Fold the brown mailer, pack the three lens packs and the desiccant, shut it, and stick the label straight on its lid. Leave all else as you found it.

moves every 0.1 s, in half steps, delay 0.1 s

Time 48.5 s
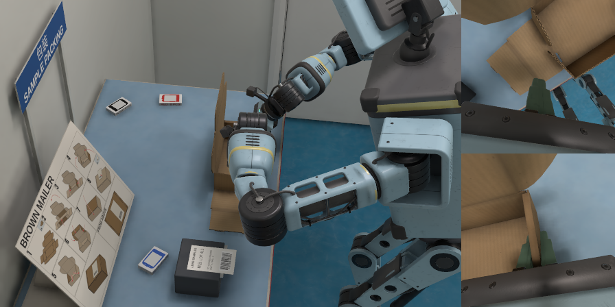C544 R522852640438578507512501599009e607805695 L527834568500600506578497562000e531775490

L483518440496440499500
L483520440495440497500e522498454
L483520440495440497500
L483520440495440497500
L484518444495444497500
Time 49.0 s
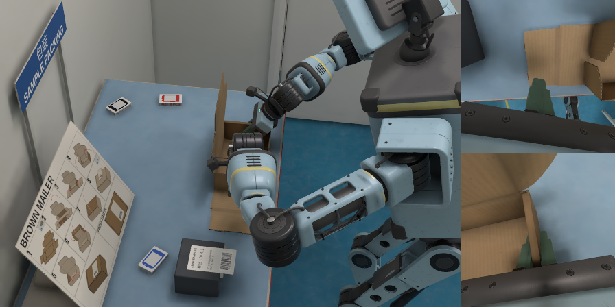C544 R522852640438578507512501599009e607805695 L524838551499600502533499595000e537776477

L487512466498466498500
hold
hold
hold
hold
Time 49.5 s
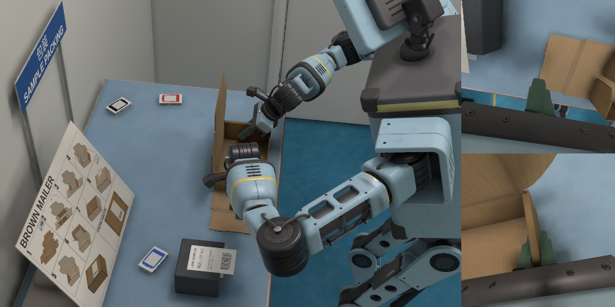C544 R522852640438578507512501599009e607805695 L522840545500600500512500599000e540776471

L496504501
L494504501
L492506501
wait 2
L494510501
L487540496500498500500
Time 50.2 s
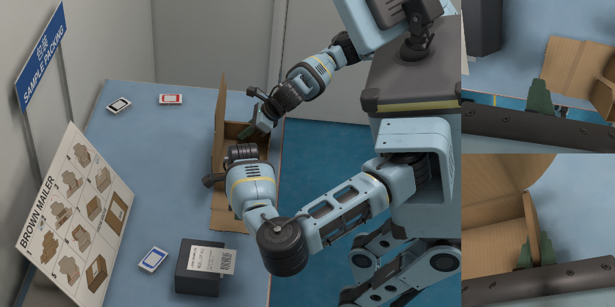C544 R522852640438578507512501599009e607805695 L522840545500600500513500599000e540776471

L483572492
L485576492e503524506
L489562495500498500500e501518508
L492548501
L495538505
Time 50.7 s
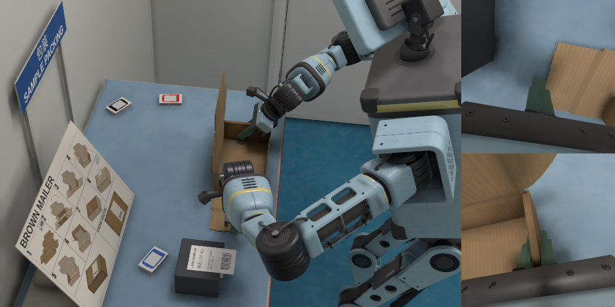C544 R522852640438578507512501599009e607805695 L520855543500600500511500599000e541781472

L498524516
L499512524
L500508526
L499502522
L498494514
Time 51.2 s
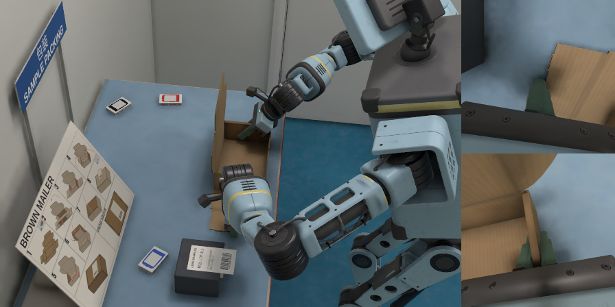C544 R522852640438578507512500599009e607805695 L520859545500600499511501599000e540784475

L497488510
L496492501
L494504489
L495514491
L496520503
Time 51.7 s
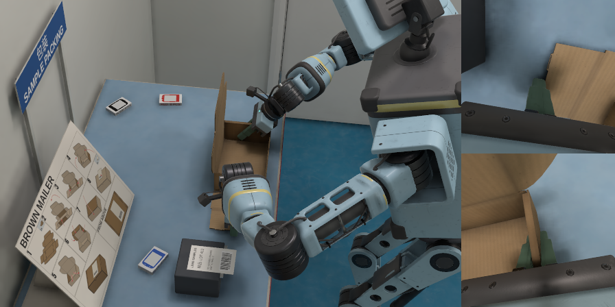C544 R522852640438578507512501599009e607805695 L519858545500600500511500599000e541783474

L498514514
L499510522504500499500
L499504524520500497500
L499496518536502495500
L498492516550502495500
